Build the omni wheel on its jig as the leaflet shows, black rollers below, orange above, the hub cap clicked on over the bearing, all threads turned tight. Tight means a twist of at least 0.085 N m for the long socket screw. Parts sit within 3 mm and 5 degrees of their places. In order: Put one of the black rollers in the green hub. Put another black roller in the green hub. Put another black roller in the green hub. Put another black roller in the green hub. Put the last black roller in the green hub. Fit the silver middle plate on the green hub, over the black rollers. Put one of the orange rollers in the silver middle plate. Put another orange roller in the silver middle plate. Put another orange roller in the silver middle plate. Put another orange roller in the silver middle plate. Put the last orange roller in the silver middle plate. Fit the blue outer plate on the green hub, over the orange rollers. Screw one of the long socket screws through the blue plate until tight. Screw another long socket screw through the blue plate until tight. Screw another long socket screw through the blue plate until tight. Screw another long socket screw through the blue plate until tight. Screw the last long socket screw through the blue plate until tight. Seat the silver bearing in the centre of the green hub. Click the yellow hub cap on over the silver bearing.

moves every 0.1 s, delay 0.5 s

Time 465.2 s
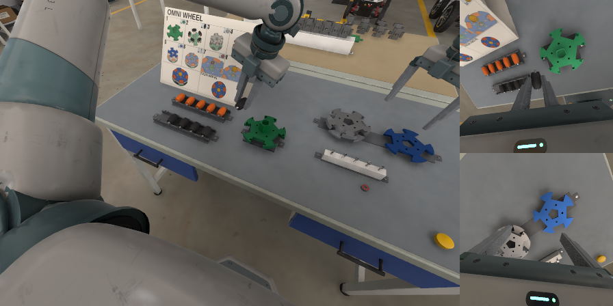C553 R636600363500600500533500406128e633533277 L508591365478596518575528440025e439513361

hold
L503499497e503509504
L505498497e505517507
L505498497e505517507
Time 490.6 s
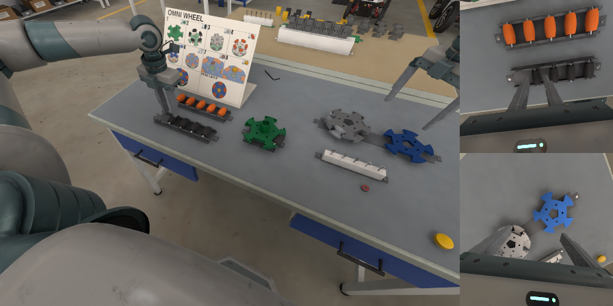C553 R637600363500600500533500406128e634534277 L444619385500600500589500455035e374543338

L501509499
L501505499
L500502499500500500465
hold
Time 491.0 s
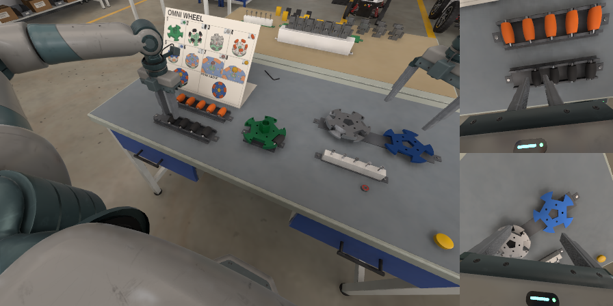C553 R637600363500600500533500406128e634534277 L444622385500600500589500455035e374544338

hold
hold
L501498499
L501495498
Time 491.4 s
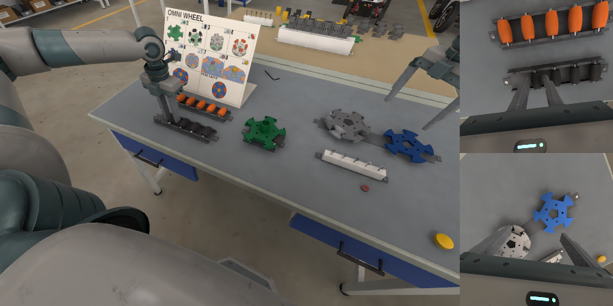C553 R637600363500600500533500406128e634534277 L444626385500600500589500455035e374545338

L501492498
L502485498500499500500
L505479498501497501500
L516471497501493503500
L530466495502488505500
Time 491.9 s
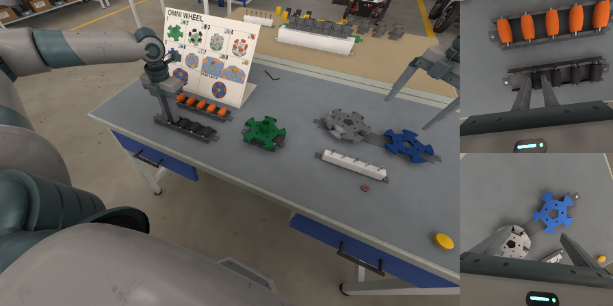C553 R637600363500600500533500406128e634534277 L444626385500600500589500455025e374545338

L547464493502485507500e543474532
L560466491502483508500
L568470490502483508500
L573474489502482508500
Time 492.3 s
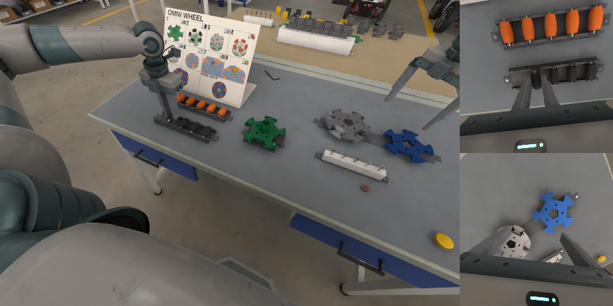C553 R637600363500600500533500406128e634534277 L445621385500600501590501457025e374544338

L574479488501482508500e582475535
L575482488501482508500e588477530
L576486488501482507500e591480524
L577489488501482507500e593486518
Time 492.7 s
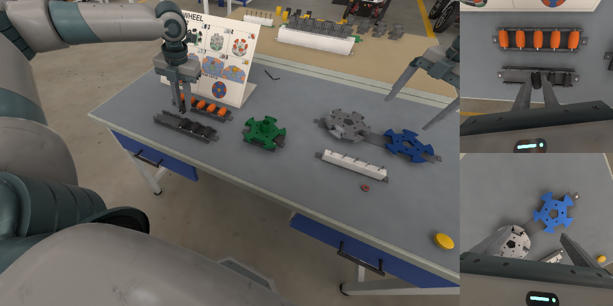C553 R637600363500600500533500406128e634533277 L461610383491600502596509474025e386537347

L577492488500482507500e594491512
L577496488499482507500e596498507
L576501489499482507500e595504501
L575507489499482507500e594512496
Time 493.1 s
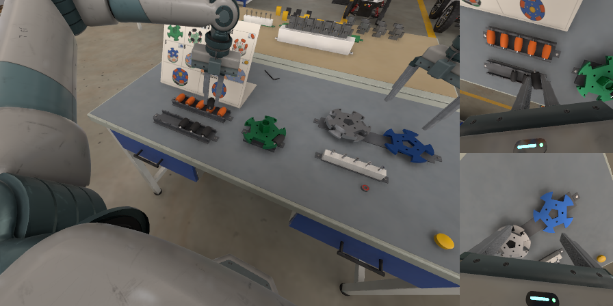C553 R636600363500600500533500406128e634533277 L486603379481598501598519495025e412528359

L570515490499483507500e591519491
L563522490499483507500e583525487
L548528492499485506500
L533530495499487504500
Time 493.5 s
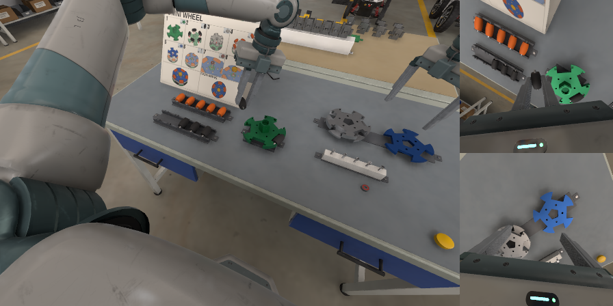C553 R636600363500600500533500406128e633533277 L512600376472596495595528516025e444523364

L518525497499492502500
L507517499
L501508500500499500500
hold
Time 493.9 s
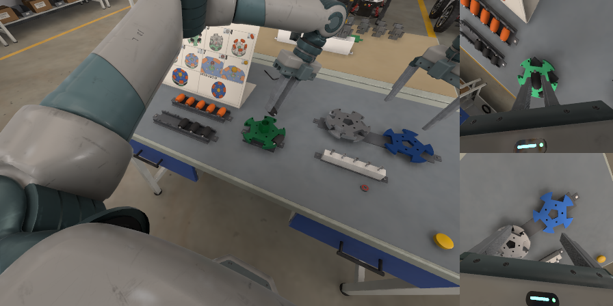C553 R636600363499600500533500406128e633533277 L536606373465593486586538534025e474528362

hold
hold
hold
hold
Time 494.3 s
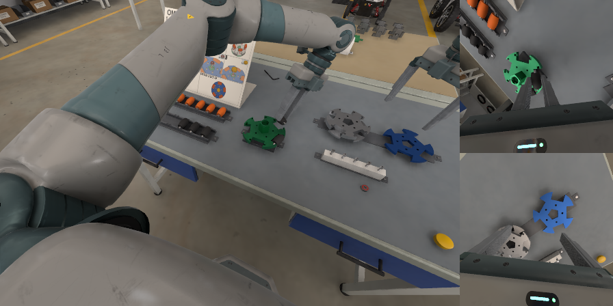C553 R636600363499600500533500406128e633533277 L543614371464591481581541541025e487536359

L498499499
L497500500
hold
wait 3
L498500499
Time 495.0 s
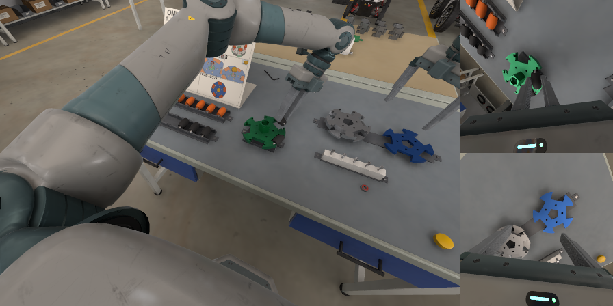C553 R636600363499600500533500406128e633533277 L543615372464591481581541541025e487537359

L498502499
L499504499
L499506499
L499508499
L499510499
L499510499
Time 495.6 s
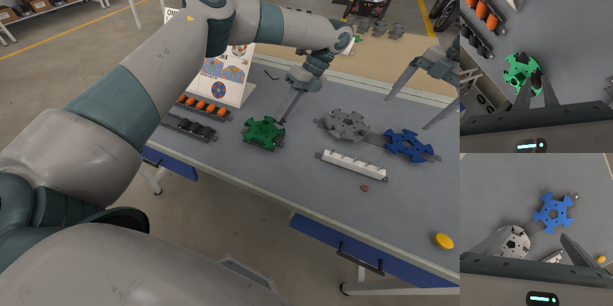C553 R636600363499600500533500406128e633533277 L542615372464591481581541541025e486537359

L499509499
L499506499
hold
hold
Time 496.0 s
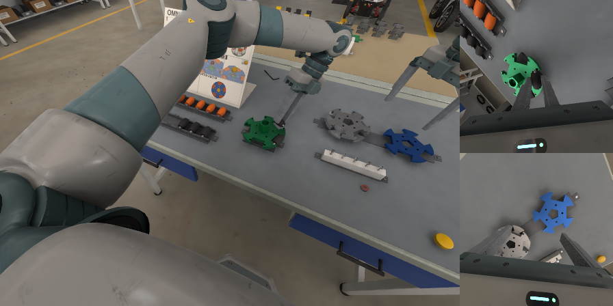C553 R636600363499600500533500406128e633533277 L542617372464591481581541541025e487538359

hold
L498499499500499500510
hold
hold
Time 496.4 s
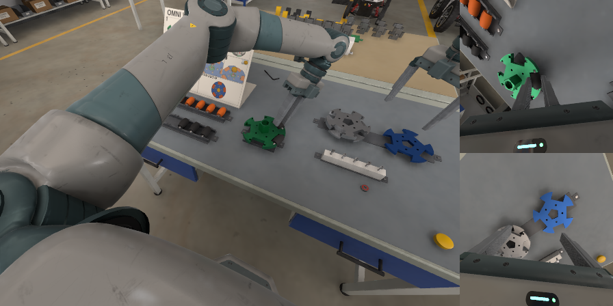C553 R636600363499600500533500406128e633533277 L542621372464591481581541541025e487540359

hold
L499499500
L500497500
L501493501
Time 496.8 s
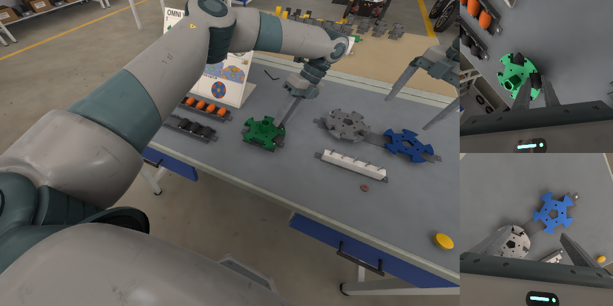C553 R636600363499600500533500406128e633533277 L542621372464591481581541542035e487540359

L503487501501502499500
L503480503501503499500e506489496
L495473505502507497500e494481500
L483469507502511495500
L462470508502516493500
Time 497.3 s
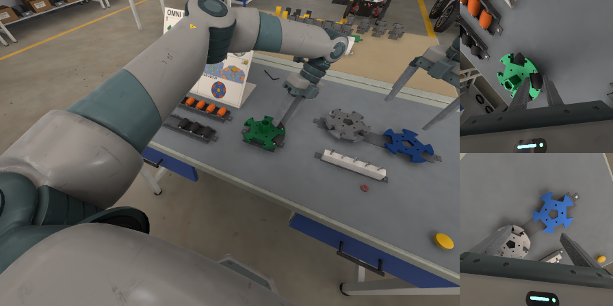C553 R636600363499600500533500406128e633533277 L542621372464591481581541542035e487541359

L443474508502519492500
L429482507502520492500e414479514
L422489506502520491500
L420496504501520491500
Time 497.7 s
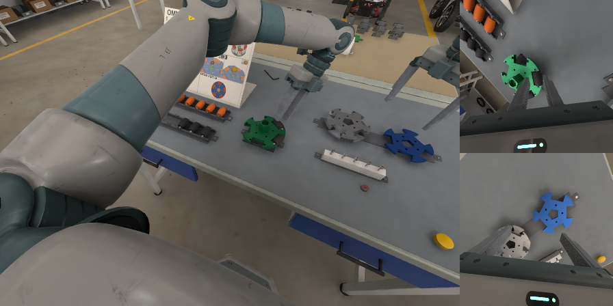C553 R636600363499600500533500406128e633533277 L542614373465592484584539539035e487536359

L419501503500520491500
L420504503499520492500
L419507503499520492500e404513484
L421510502499520492500e406516477
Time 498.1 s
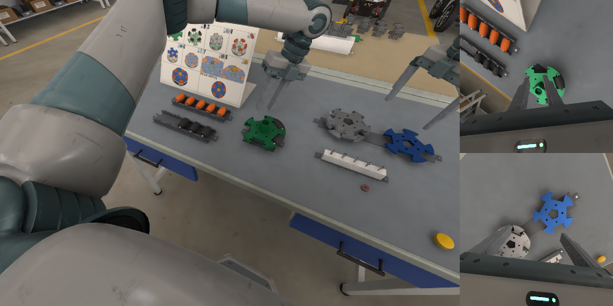C553 R636600363499600500533500406128e633533277 L524606376471596494593529520035e465527363

L421512501498521492500e408519470
L425515501498521492500e416524466
L430517501497520492500e425524463
L441520501497518493500
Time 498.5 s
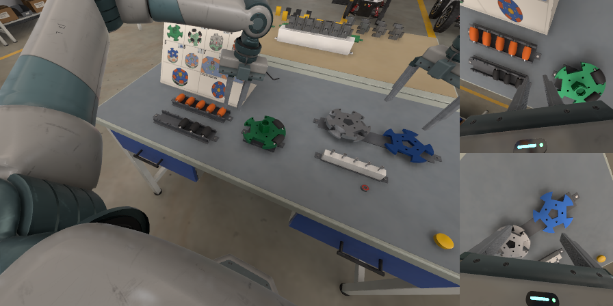C553 R636600363499600500533500406128e633533277 L497606378481598501598519497035e431527364

L454520500497515494500
L470517499498511496500
L484511499
L494506499
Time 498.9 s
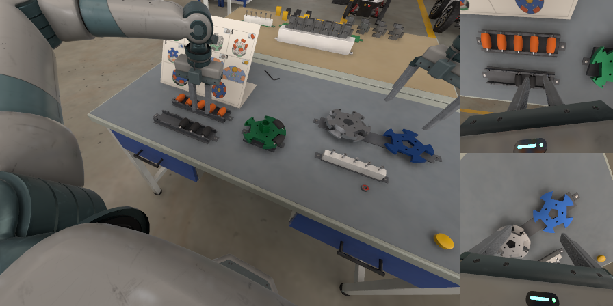C553 R636600363500600500533500406128e634533277 L471611379493600503596508472035e398533354

hold
hold
hold
L500498499
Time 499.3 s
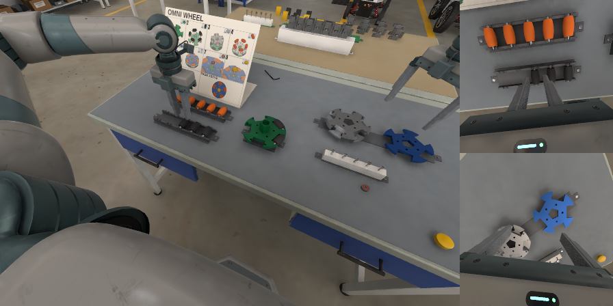C553 R637600363500600500533500406128e634533277 L456618379500600500590500456035e380540343

hold
L501498499
L502498498
hold
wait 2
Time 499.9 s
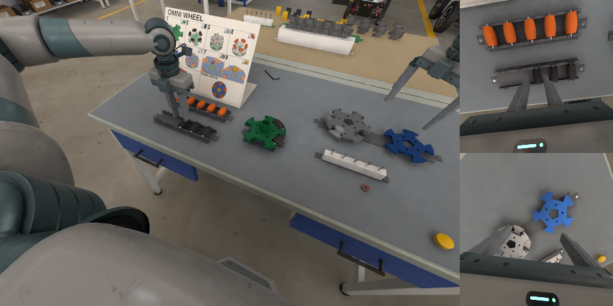C553 R637600363500600500533500406128e634533277 L455619379500600500590500456035e379541342

L501501499500501500500
L502503499
L502506499
L501507499
L500510499
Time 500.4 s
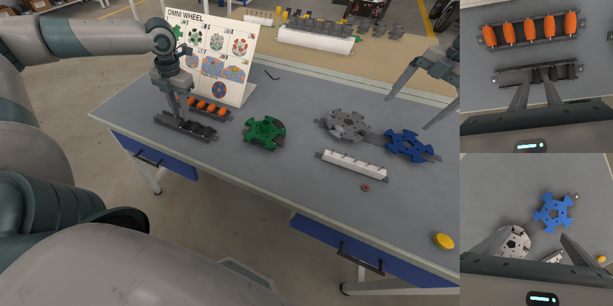C553 R637600363500600500533500406128e634533277 L455619379500600500590500456035e379541342

L500513498
L500513498
L500510499
hold
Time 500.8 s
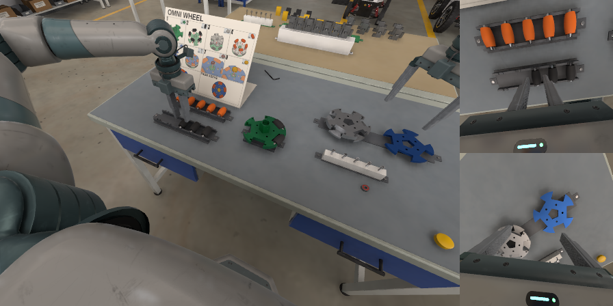C553 R637600363500600500533500406128e634533277 L456620379500600500589500455035e379542343

L500502499501500500465
hold
hold
hold
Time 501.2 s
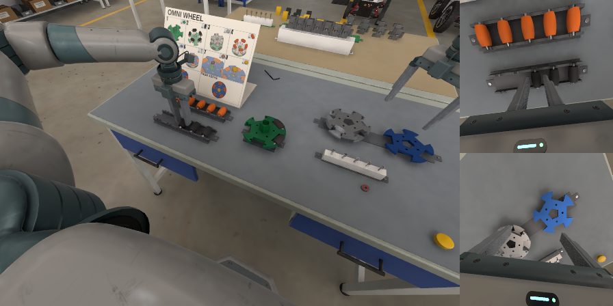C553 R637600363500600500533500406128e634533277 L455624379500600500589500455035e380543343

L501498499
L501496499
L501493499500501500500
L501487498500503501500
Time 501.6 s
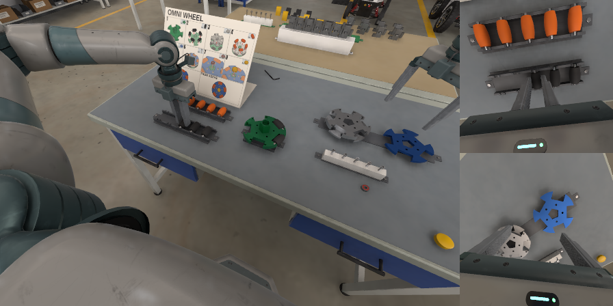C553 R637600363500600500533500406128e634533277 L455626379500600500589500455025e380544343

L504480496501507502500
L513473493502515503500
L524469489504523505500e523481515
L540468483505531507500
L552471477507536508500
L561476473508538507500
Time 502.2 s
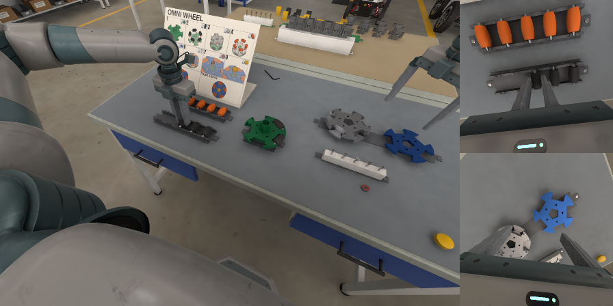C553 R637600363500600500533500406128e634533277 L456624379500600500589500454025e380543343

L565481471508538506500e560477529
L567487469509538504500e564478526
L568491469509539503500
L569495469510539502500
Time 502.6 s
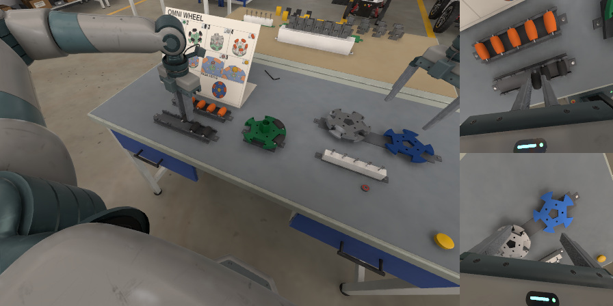C553 R637600363500600500533500406128e634533277 L463615376496600505576506435025e385538347

L568499470510539501500
L565504471510539499500
L559510473509538498500e551503510
L548515478508534498500
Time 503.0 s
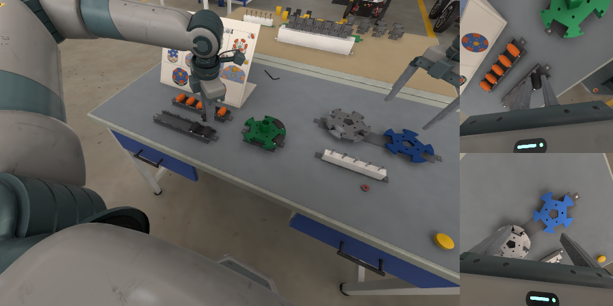C553 R636600363500600500533500406128e633533277 L484608367492598518539519410025e405530357

L536517483507529497500
L521515489505520497500
L510511494503512498500
L504506498
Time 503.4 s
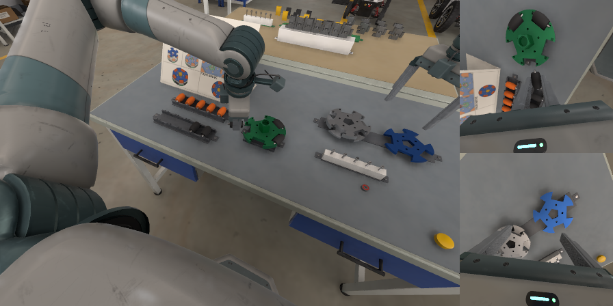C553 R636600363500600500533500406128e633533277 L507607358501595531494531405025e427526363

hold
L500500499
hold
hold
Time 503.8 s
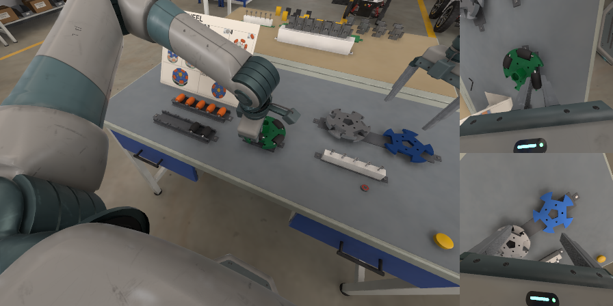C553 R636600363499600500533500406128e633533277 L521613351516592536462540416025e438529365

hold
hold
hold
L499500500
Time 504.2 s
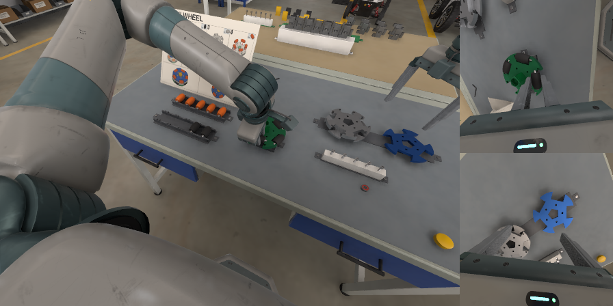C553 R636600363499600500533500406128e633533277 L522615351518591537459541418025e438531365

L498500500
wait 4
L500500499
L501501499
L501502499
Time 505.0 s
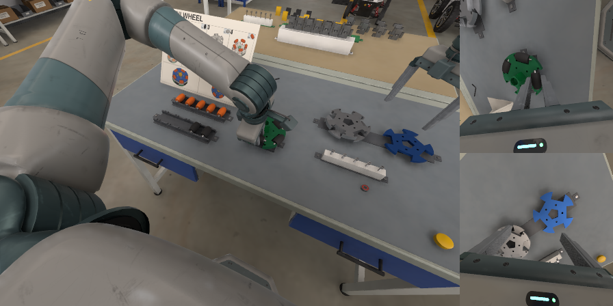C553 R636600363500600500533500406128e633533277 L522615351518591537459541418025e438531365

L500503499
L500506499
L499508498
L500510499
L500511499
L500509499
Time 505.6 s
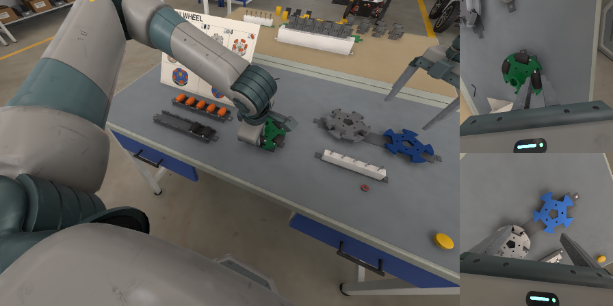C553 R636600363500600500533500406128e633533277 L522616351518591537459541418025e439531366

L500506499
hold
hold
hold
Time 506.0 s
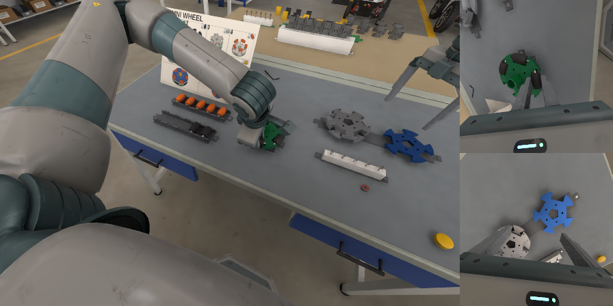C553 R636600363500600500533500406128e633533277 L522619351518591536459541418025e439533366

hold
L499500499500500499510
hold
hold
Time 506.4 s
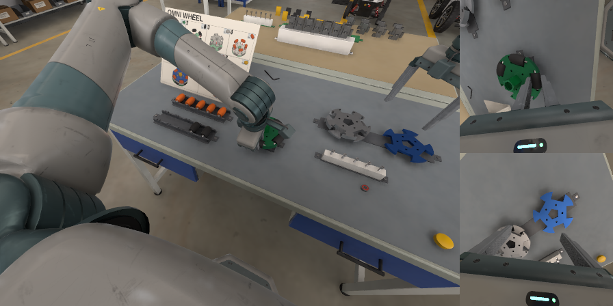C553 R636600363500600500533500406128e633533277 L522621351518591537459541418025e440535366

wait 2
L499497498
L499494497
L497488496500499500500
L494484495499496501500
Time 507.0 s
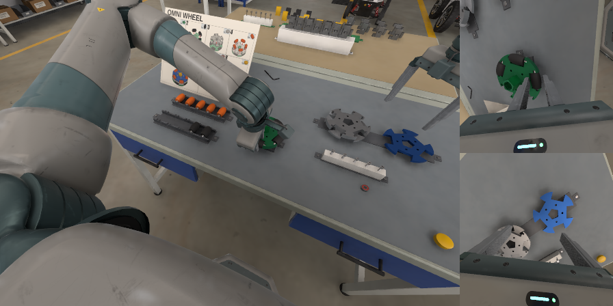C553 R636600363499600500533500406128e633533277 L522621351518591537459541418035e439536366

L485480497496487502500
L475478501494477502500e490483496
L460481510491466502500e476486494
L447485518489459502500e460491492
L438491525488455501500
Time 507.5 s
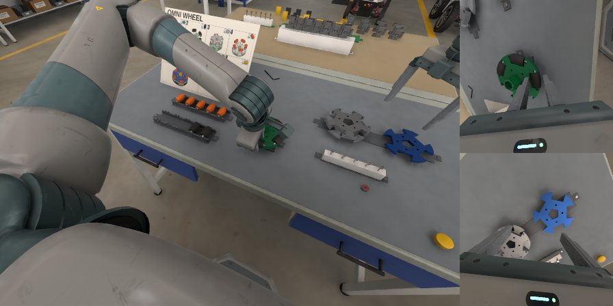C553 R636600363500600500533500406128e633533277 L522620350518591537459541418035e439535366

L434495529488453499500
L432501531488453497500
L433505532488453496500
L436509531489454495500e435518476
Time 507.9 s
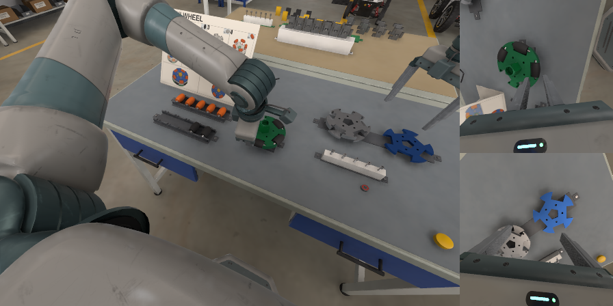C553 R636600363499600500533500406128e633533277 L514613351509594534478535409035e435529365

L441511529490454494500e443518475
L452514524492458493500e451516476
L463515518494463493500
L476513511496474495500
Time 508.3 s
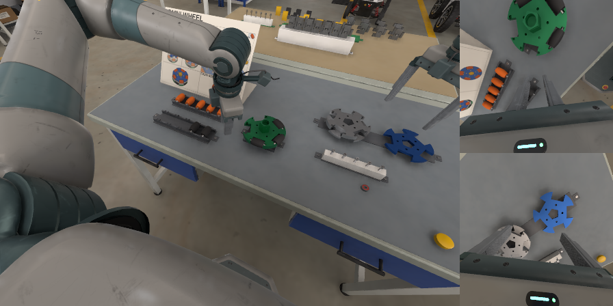C553 R636600363499600500533500406128e633533277 L493611360495598520530521407035e414531360

L487509506498484497500
L495505502
hold
hold
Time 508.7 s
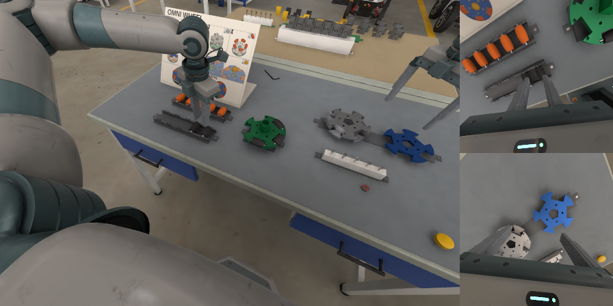C553 R636600363500600500533500406128e634533277 L473615371495600504575506434035e393537352

hold
hold
hold
L501498499
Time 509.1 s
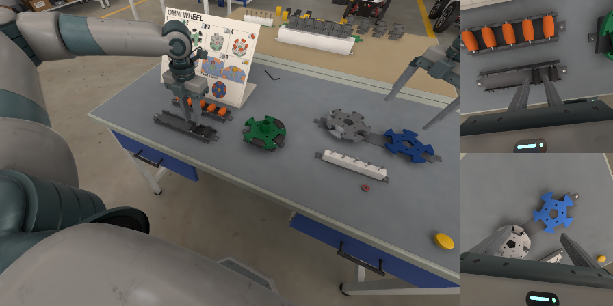C553 R637600363500600500533500406128e634533277 L466619374500600499589500455035e386540348

L501498498
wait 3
L500501499500499500500
L500504499500498500500
L500506499
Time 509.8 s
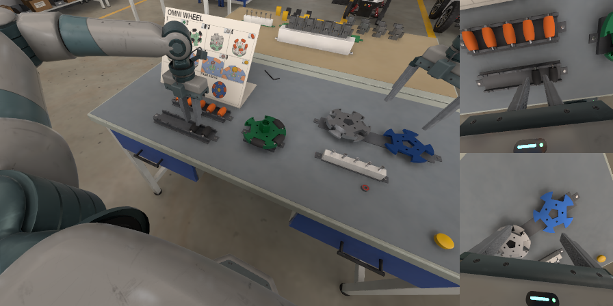C553 R636600363500600500533500406128e634533277 L466619374500600500589500455035e386540348

L500507499
L500510499
L500513499
L500512499
L501509499
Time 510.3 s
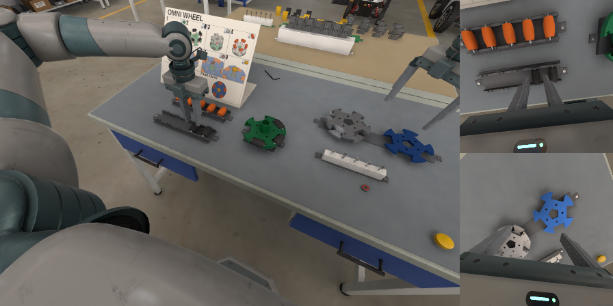C553 R636600363500600500533500406128e634533277 L466619374500600500590500455035e386541348

hold
L500502498501500500465
L500500499
hold
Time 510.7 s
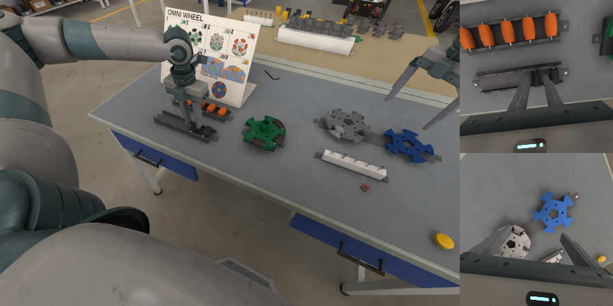C553 R636600363500600500533500406128e634533277 L466623374500600500590500456035e386542348

hold
L500498499
L500496499
L501493499
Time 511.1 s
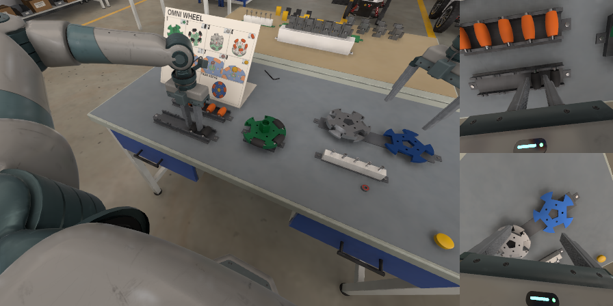C553 R636600363500600500533500406128e634533277 L466626374500600500590500456025e387543348

L502487499499502499500
L505480499499505498500
L514473500497511496500
L526469502496516494500e516487509
L543468504494522492500
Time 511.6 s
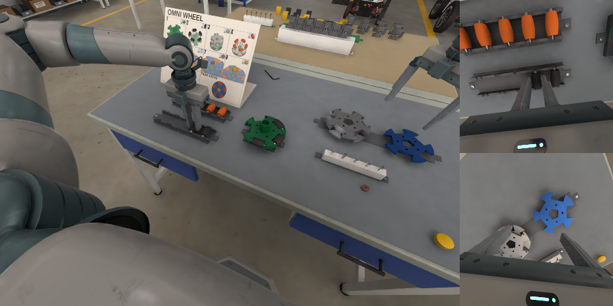C553 R637600363500600500533500406128e634533277 L466625374500600500590500456025e386543348

L557471505494525491500
L567477506493527491500
L572483506492527492500
L574489506491527492500e572500530
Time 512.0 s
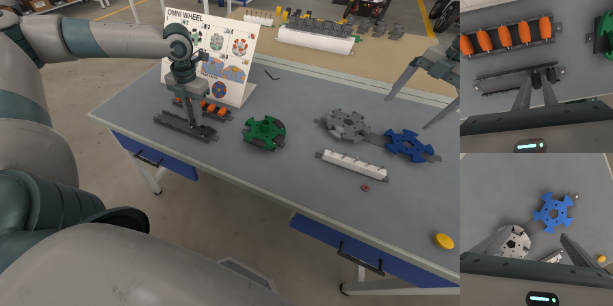C553 R637600363500600500533500406128e634533277 L469619374503600498586496449025e386542348

L574494506490527493500e577504527
L571500506490527493500e580508523
L566507505490526494500
L554512504491524495500
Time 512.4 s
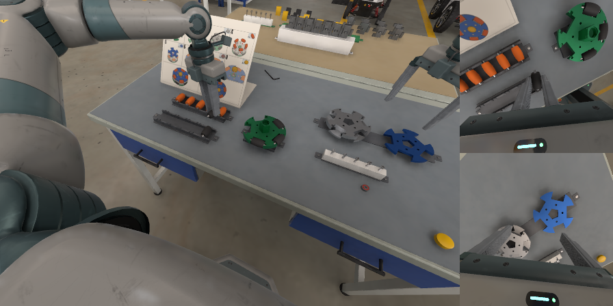C553 R637600363500600500533500406128e634533277 L488610376511599488567484427025e398537355

L541515502493521497500
L524515501495515498500
L512511500497509499500
hold
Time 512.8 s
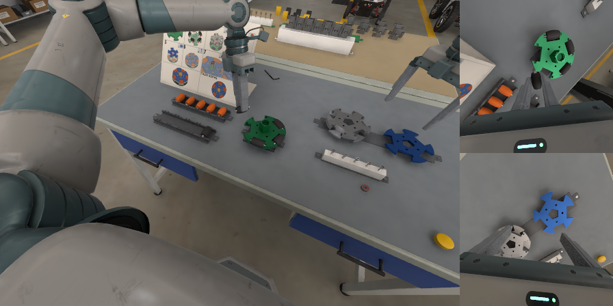C553 R636600363500600500533500406128e633533277 L512608379512595471539469413025e423538364

L500502499
hold
hold
hold
